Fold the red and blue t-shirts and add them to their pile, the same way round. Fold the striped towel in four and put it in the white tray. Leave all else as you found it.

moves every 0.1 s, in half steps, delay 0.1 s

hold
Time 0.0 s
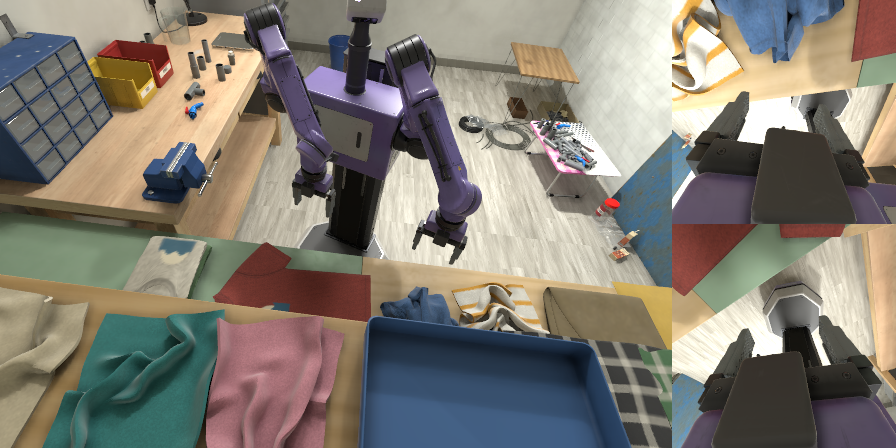C549 R497692427500600500410500544094e463590488 L581691388500600500410500544094e550590451

Le510496502
Le527488503
Le539484505
hold
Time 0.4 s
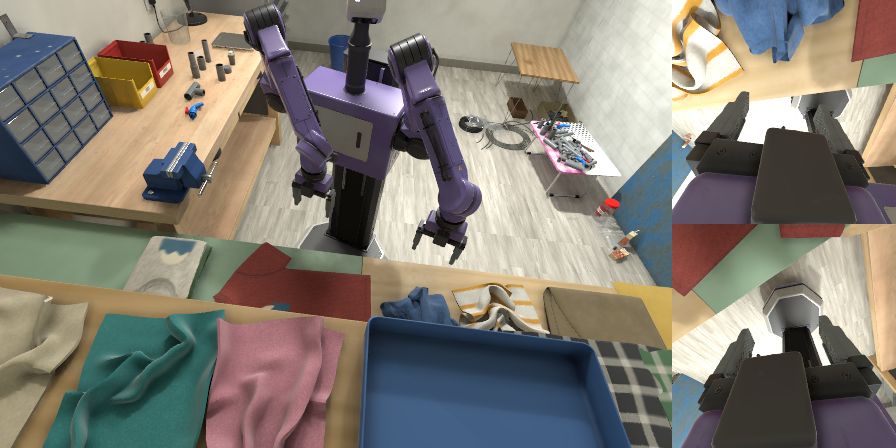C549 R497692427500600500410500544094e463590488 L581691388500600500410500544094e551589451

hold
hold
hold
B500500498
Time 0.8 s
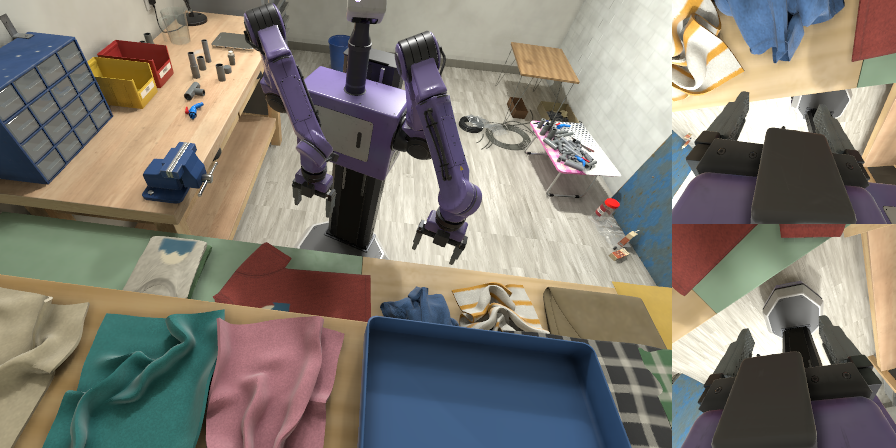C549 R497692427500600500410500544094e463590488 L581691388500600500410500544094e555588451

B500500487
B500500469
B500500452
R494500503 L494498500 B500500442
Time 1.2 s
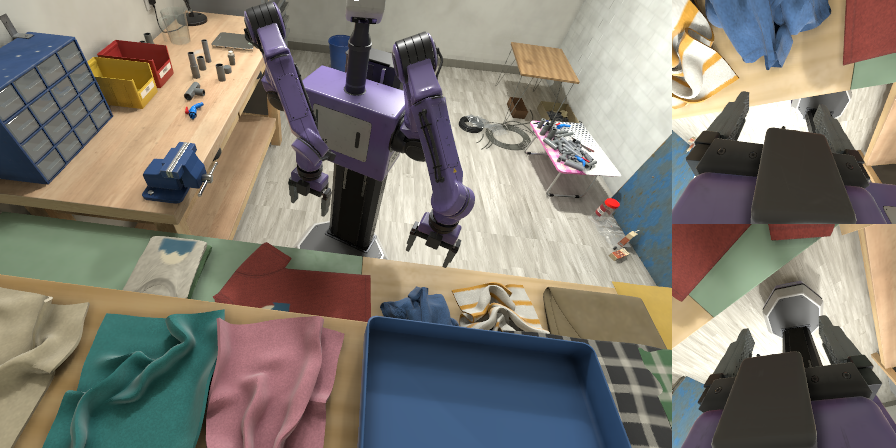C549 R493692429500600500413500549094e462590490 L574691385500600500413500549094e552588450

B500500440
B500500446
B500500460
B500500479
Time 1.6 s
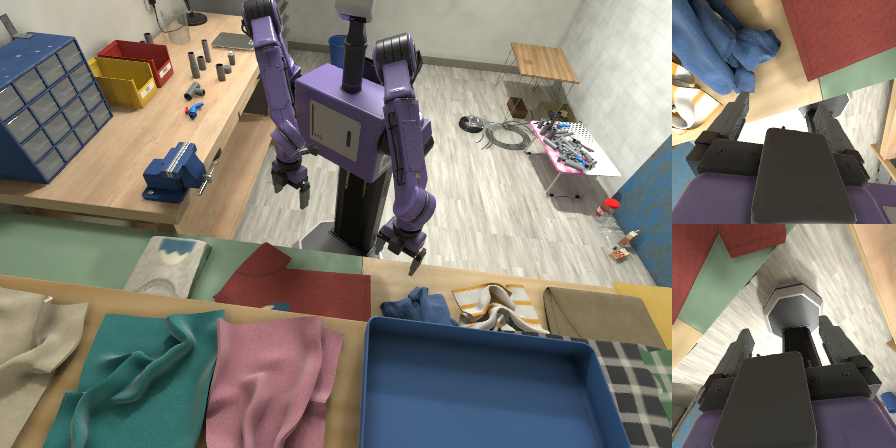C549 R478692438500600500423500564094e460590505 L550691380500600500423500564094e540588447

R503500497 L503500500 B505500494
B516500501
L501502499 B531500501
B544500501
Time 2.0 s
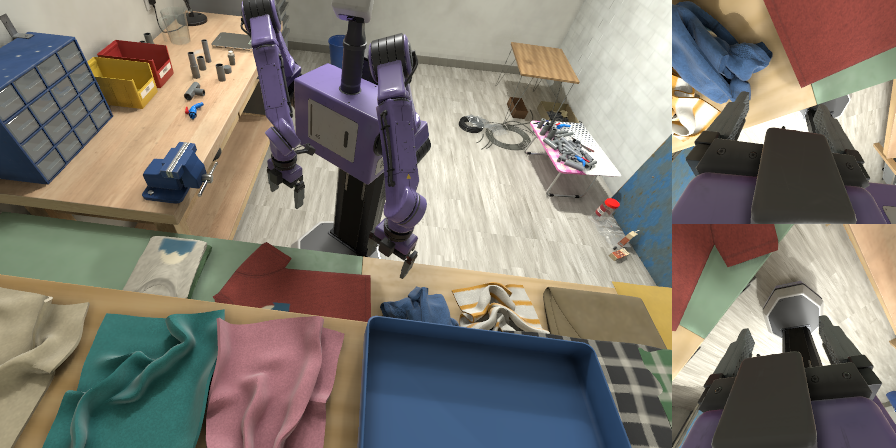C549 R475692435499600500424500565094e458590503 L547691377500600500424500565094e538588445

B553500501
L496502496 B557500500
B555500500
B548500500
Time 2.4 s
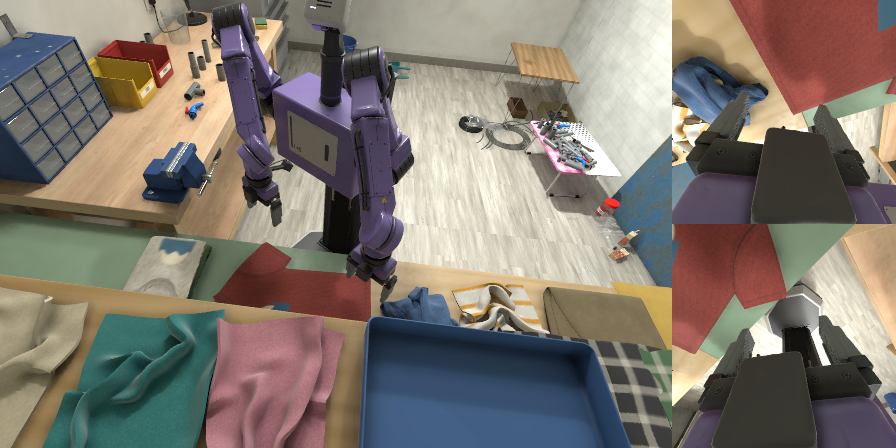C549 R458692415500600500424500565094e440590482 L529691356500600500424500565094e520587424

B537500500
B523500500
B508500502
B500500511
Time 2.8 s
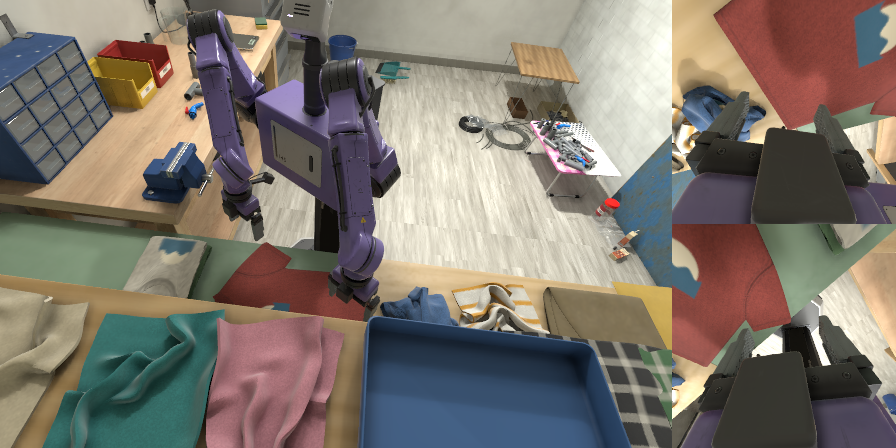C549 R450693406500600501424500565094e433590474 L522692348500600501424500565094e513588416

B499500524
R503498500 B500500538
R500502494 B500500549
L500502497 B500500559
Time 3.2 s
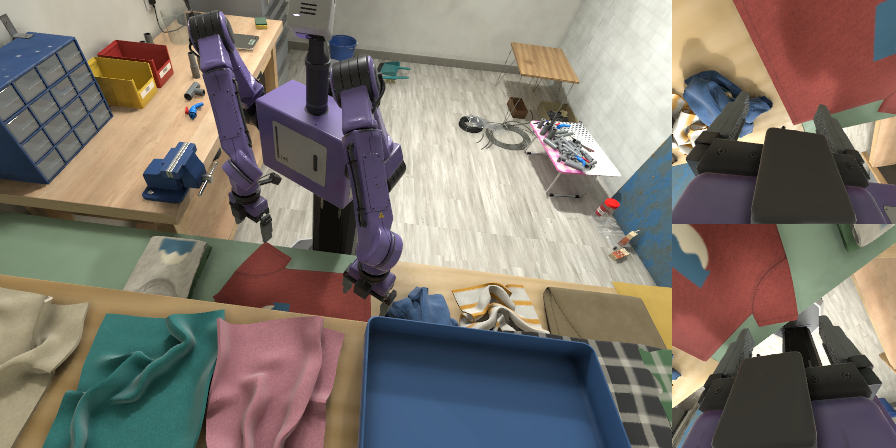C549 R457692403500600500419500558094e434590470 L534691351500600500419500558094e517588417

L504500502 B500500568
B500500573
B500500575
R500500500 L500500500 B500500574
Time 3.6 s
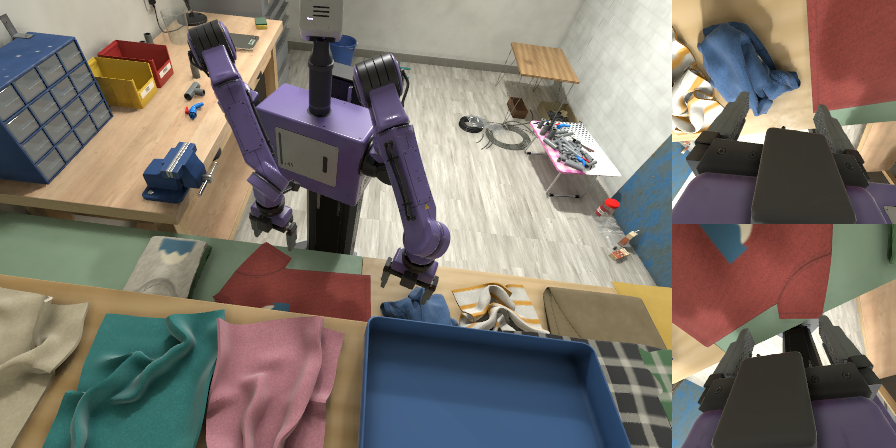C549 R477692394500600500407500538094e439590452 L563691361500600500407500538094e533587422

R500500500 B500500571
B500500565
B500500557
B500500546
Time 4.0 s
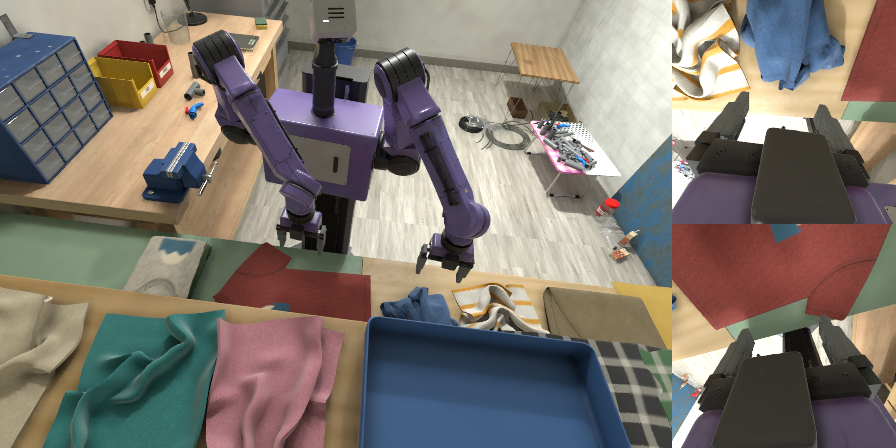C549 R492692390500600500402500521094e444590442 L583691373500600500402500521094e541587427

B500500534
R497500500 B500500520
L496498498
R497500500
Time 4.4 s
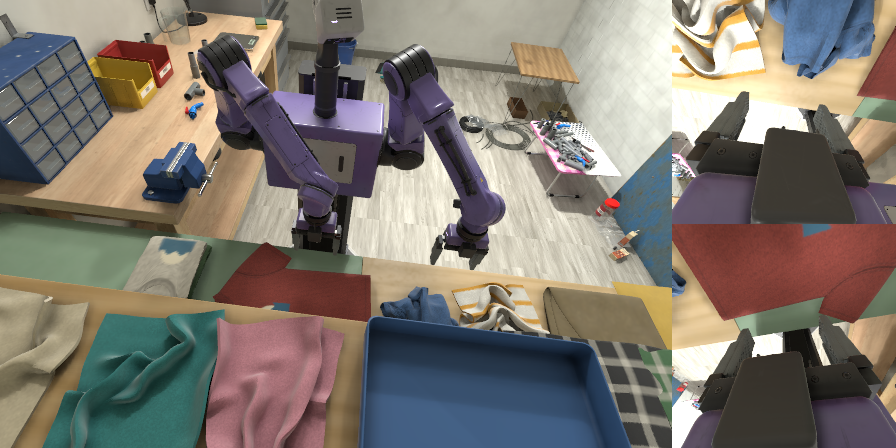C549 R500692390500600500401500512094e448590436 L592691380500600500401500512094e547587431

R497500500
L499500499
hold
hold
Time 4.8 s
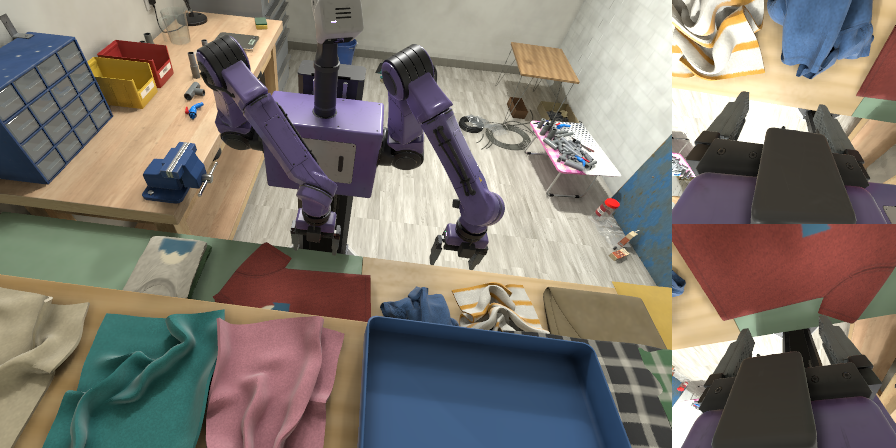C549 R500692389500600500401500512094e448590436 L591691380500600500401500512094e546587432

hold
R500498500 L500498500
R500490500e500490500 L500490500e500490500
R500476500e500476500 L500476500e500476500
R500458500e499460501 L500458500e499460501
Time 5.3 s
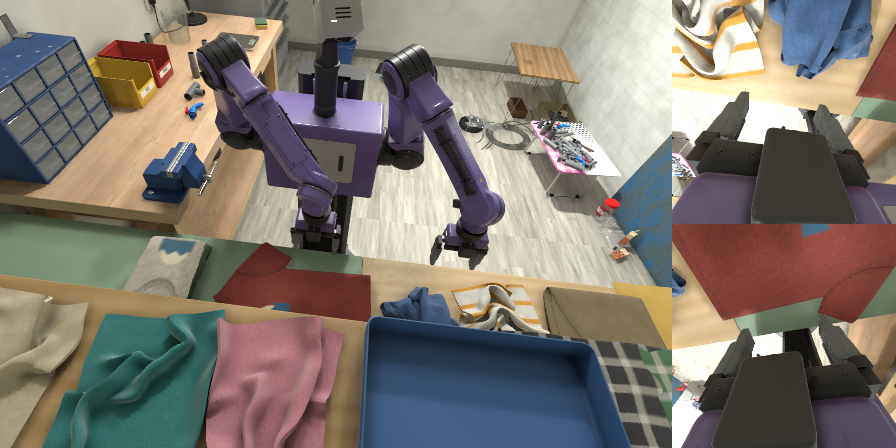C549 R500691389500600500401500512094e448590436 L591690380500600500401500512094e546587431

R500444500e497450503 L499442501e497450506
R500436500e497446506 L499436501e498446507
R499440501e498446504 L500440500e498446504
R499446501e500448500 L500448500e500448500
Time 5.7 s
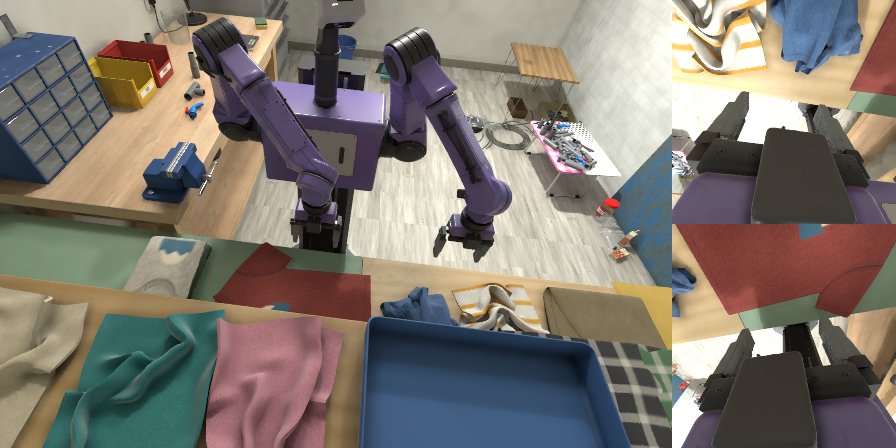C549 R500682389500600500401500512094e447582436 L591681380500600500401500512094e546580432

R500448500e500448500 L500448500e500448500
R500450500e501448499 L500450500e500448500
R500448500e500448500 L500448500e500448500
R500450500e501448499 L500450500e501448499
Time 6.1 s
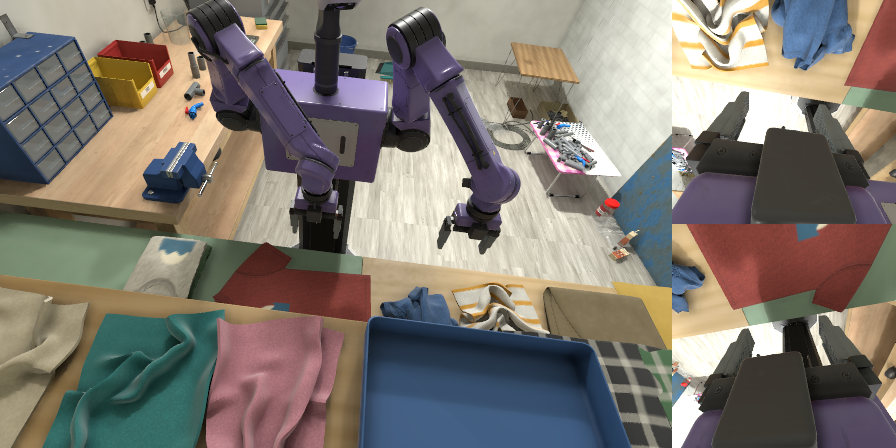C549 R500673389500600500401500512094e447573437 L591672380500600500401500512094e546571432

R500448500e500448500 L500448500e500448500
R500452500e501450499 L500452500e501448499
R500462500e503452494 L500462500e502450493
R500478500e503468494 L500478500e503466492
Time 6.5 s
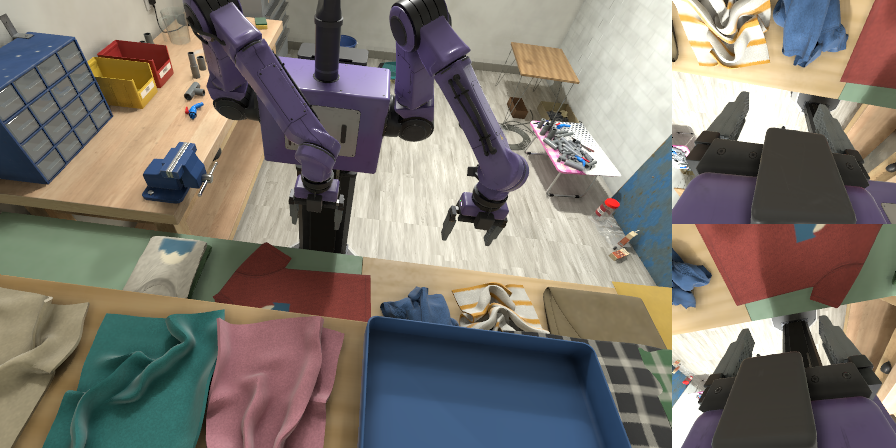C549 R500663389500600500401500512094e448562436 L591662380500600500401500512094e546560432

hold
L500498500
hold
hold
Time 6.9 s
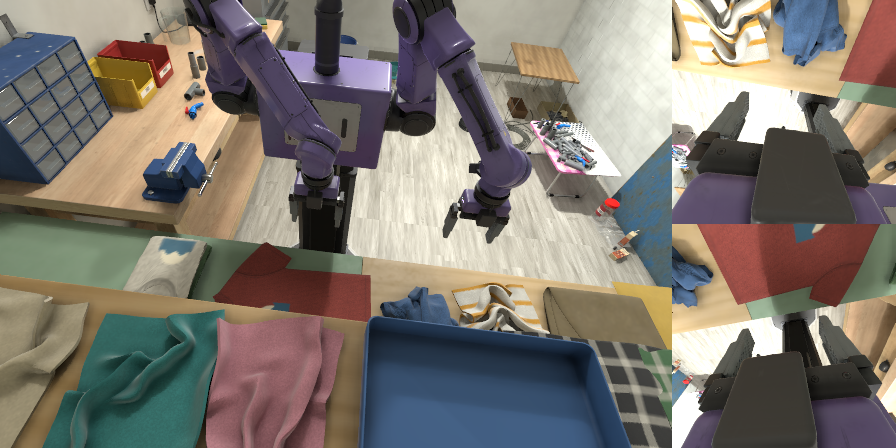C549 R500662389500600500401500512094e448560436 L592661380500600500401500512094e546557431

R482504498500492500500 L483502499500508500500
R462510494500482500496 L468510497500518500496
R437518490500470500500 L447518492500530500500
R420524486500460500495 L431524490500538500495
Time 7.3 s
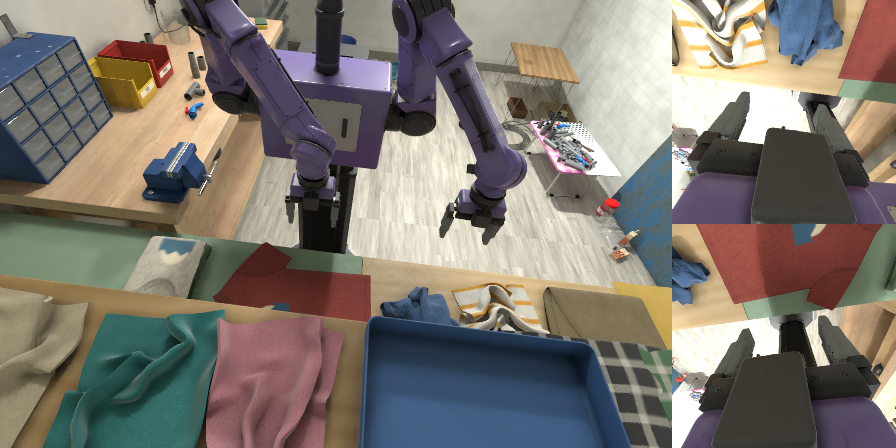C549 R496663389500600500400500506090e446560435 L588662380500600500402500518090e546557432

R413530487500456500500 L424530488500544500500
R414534486500454500500 L424534491500546500500
R418536488500454500500 L428538490500546500500
R423538487500454500496e430524480 L430542491499546501496
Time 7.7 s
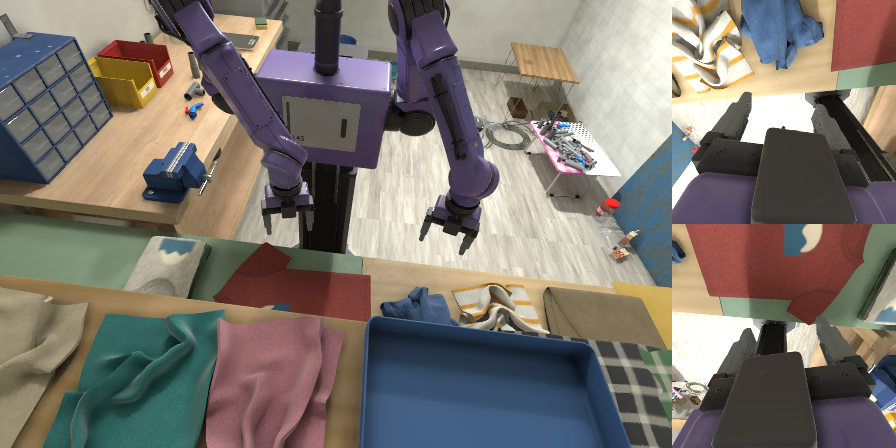C549 R482669386500600500402500480088e435562432 L576668378501600500410500543087e544558432

R424542488499454501500e433528480 L432544491499546501500
R427544488499454501497 L435546491499546501497e514504479
R430548488499454501500 L438546491500546500500e515506472
R435548489500454500500 L441548492500546500500e513510467
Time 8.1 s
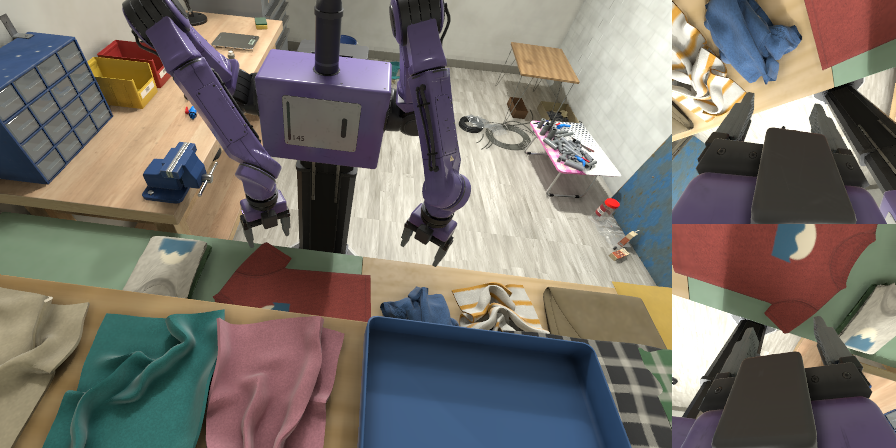C549 R469676384500600500412500453081e423566429 L564676376501600500425500566080e544559430

R440550490500454500500 L444550492499546501500e505514463
R442552490499454501495 L445554493499546501495
R445554490499454501500 L448556493500546500500
R448556491499454501500 L451556493500546500500
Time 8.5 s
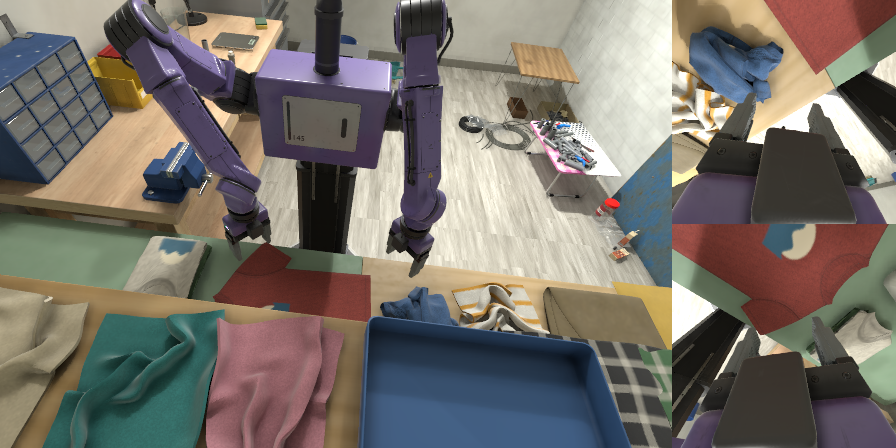C549 R458685382501600500428500431076e413573426 L554685374501600500446500584075e545561424

R452558492500454500500 L454558494500546500500
R455558492500454500496 L456558494499546501496
R461560493500454500500 L459560494499546501500
R464560493499454501497e470548482 L461560495499546501497
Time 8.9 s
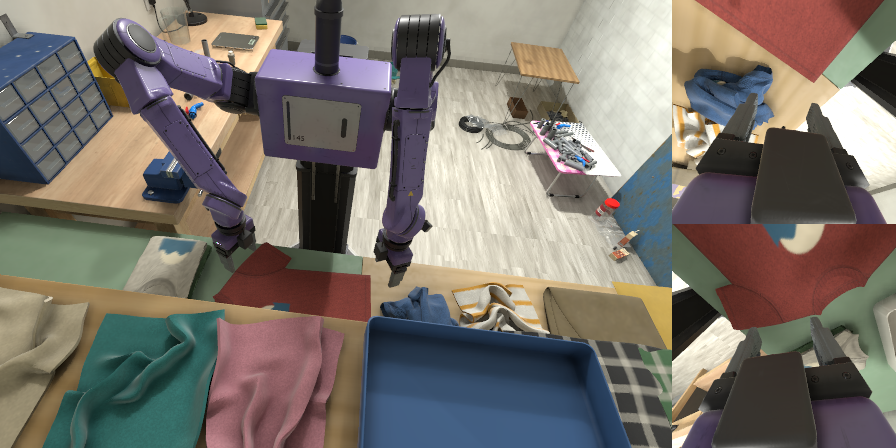C549 R450695381501600500450501414072e407580423 L546695373501600500471500596071e544566415

R469562496499458501500e474550480 L463562495500542500500
R471564494499462501500 L466564496500536500500
R475568496500468500500 L469570496500528500500
R478572496500472500496 L473574497500520500496
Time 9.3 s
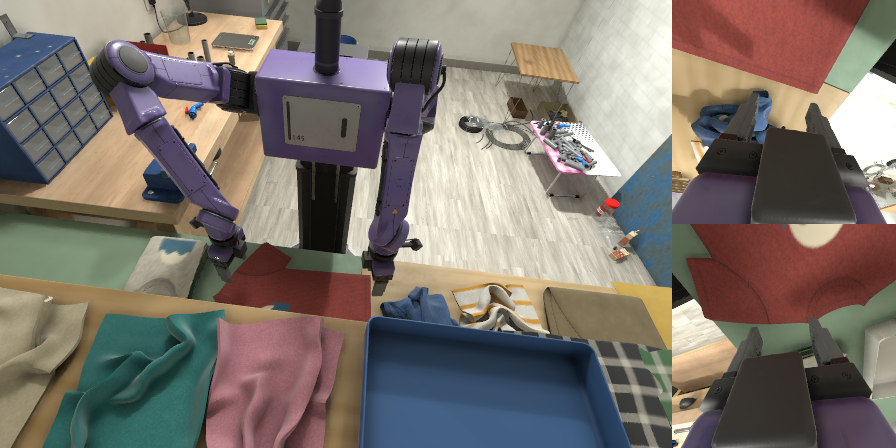C549 R444706380500600500473500404069e402589419 L540706372501600500495500600068e543573407

R480572496500476500500 L476574497500516500500
R485570498499478501500 L482568498499514501500
R490558498499482501500e501540480 L485556498499512501500
R493544498499488499500 L489544499499508501500
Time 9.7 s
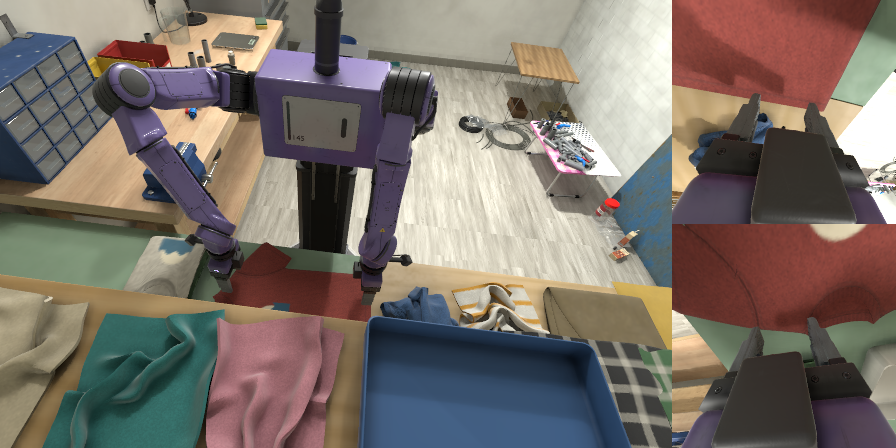C549 R441718379500600500487500401065e401597415 L536718372500600500505500600064e540583399

R497524500499492499500 L494526500
R497512500 L499512501500502500500
L500502500
R500500500
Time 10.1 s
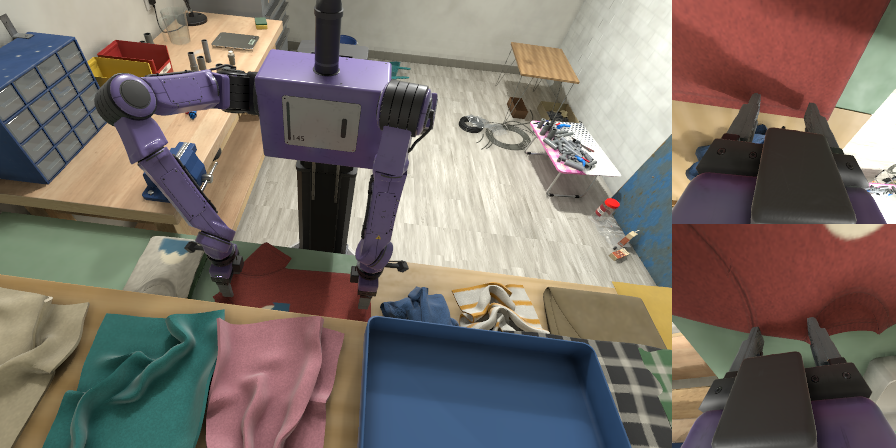C549 R440723379501600500492500400065e401602413 L535723372500600500508500600064e540587396

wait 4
R500502500 L500502500
R500504500 L500504500
R500506500 L500506500
R500508500 L500506500
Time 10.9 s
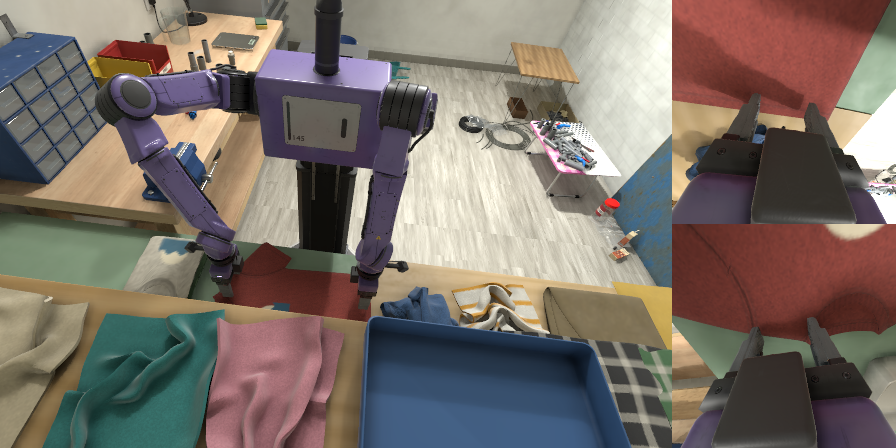C549 R440723379500600500492500400065e401602413 L535723371500600500508500600064e540588396

R500508500 L501506501
R501508501 L501506501
R501506501 L501506501
R500506500 L500506500
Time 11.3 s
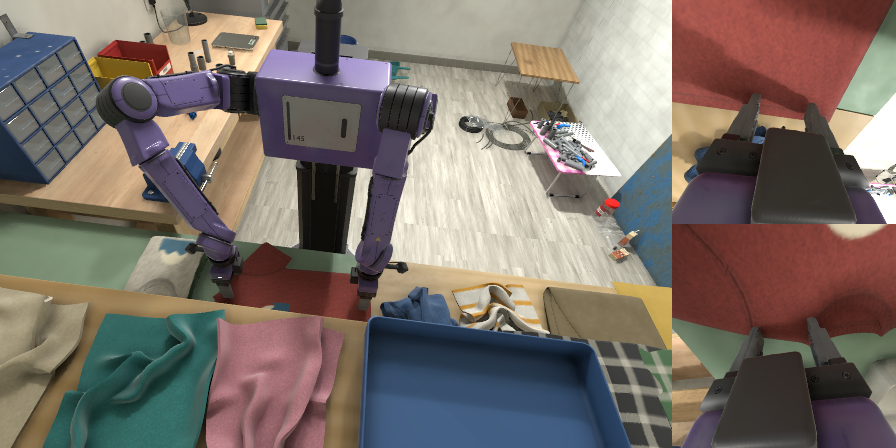C549 R440724379500600500492500400065e402603412 L535724371500600500508500600064e540589395

R500508500 L500506500
R500508500 L500506500
R500508500 L500506500
R500506500 L500506500
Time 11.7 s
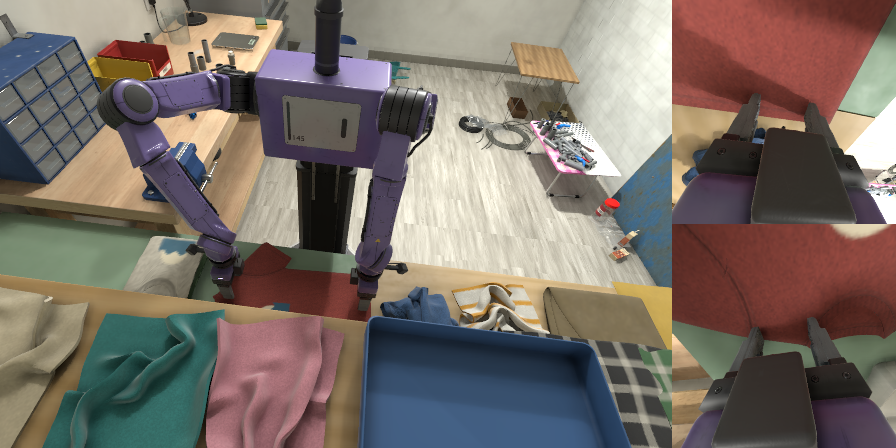C549 R440726379500600500492500400065e402604412 L535725372500600500508500600064e540590395

R500506500 L500506500
R500506500500500500490 L500508500500500500490
R500506500500500500490 L500508500500500500490
hold
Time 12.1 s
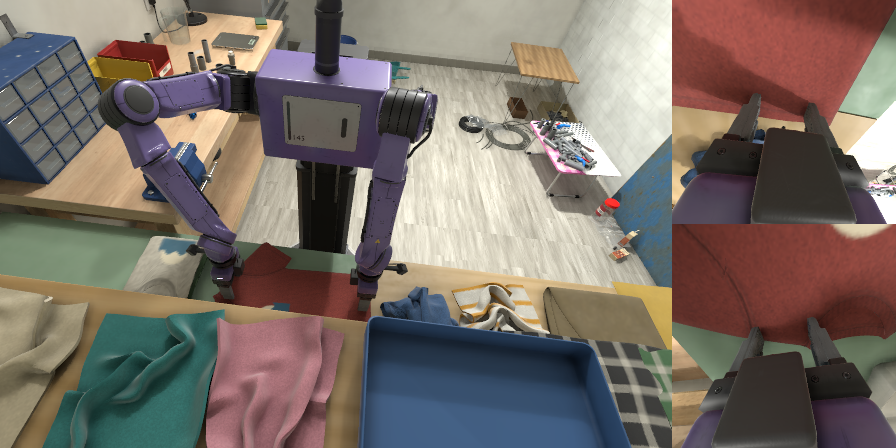C549 R440726379500600500492500400057e402604411 L535726372500600500508500600055e540590394

hold
R500506500501500501490 L499506499500500500490
R500506500501500501490 L499504499500500500490
L500506500500500500503
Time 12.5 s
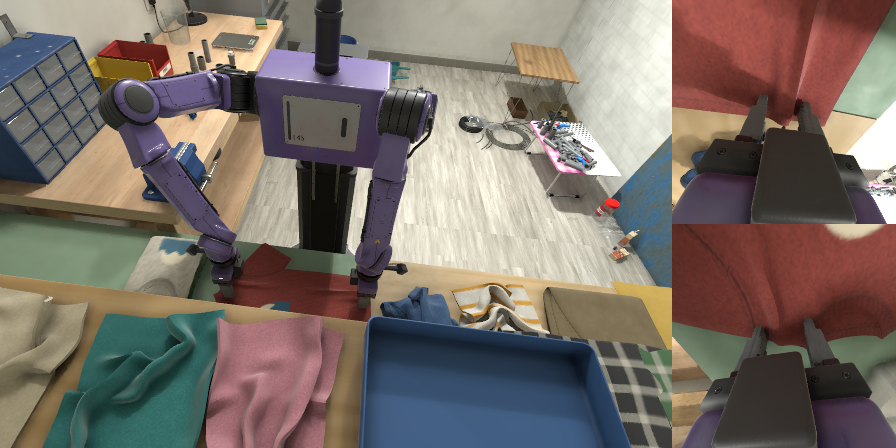C549 R440726379500600499492499400047e402604411 L535726372500600500508500600045e540590394

R500506500501500499503
R500506500501500499492 L500506500500500500490
R500506500500500500490 L500504500500500500490
R500506500500500500496
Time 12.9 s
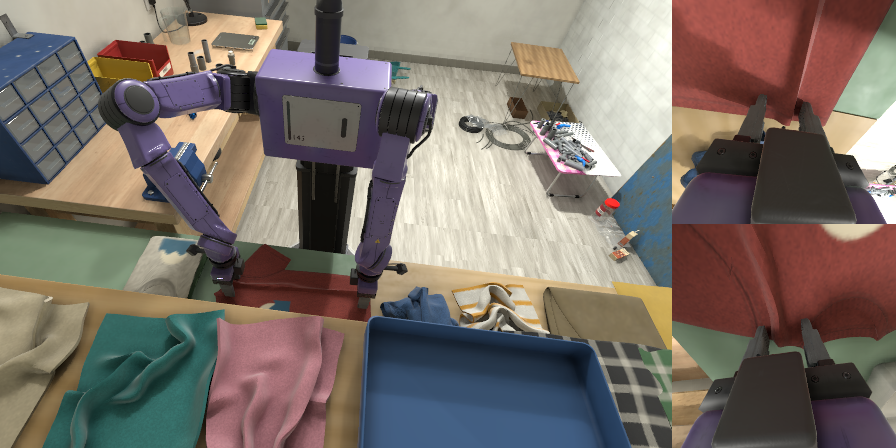C549 R441726379500600500492500400043e402604411 L535726372500600500508500600039e539590394

R499506501501500501504 L500506497
R499506501501500501490 L500506497500500500490
R499506501501500501490 L500506500500500500490
R500506500500500500490 L500506500500500500503
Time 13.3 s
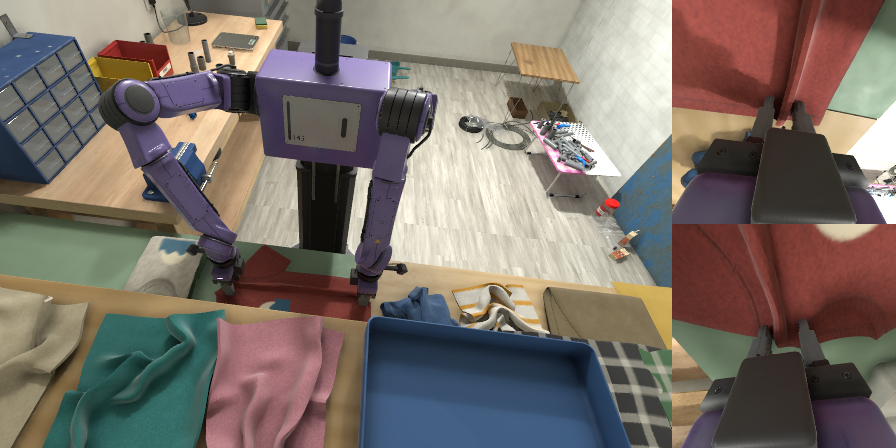C549 R441726379500600499492499400029e403604411 L535726372500600500508500600029e539590394

hold
R500506500501500499493 L500506500500500500490
L500506500500500500490
hold
